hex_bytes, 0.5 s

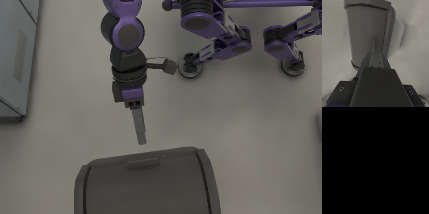R -59 737 186, 10 79 -61, -9 62 78, 30. Camera 1246, -2 95 32, 100 2 0

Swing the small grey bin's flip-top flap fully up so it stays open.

84682D9258C87F97DDA11
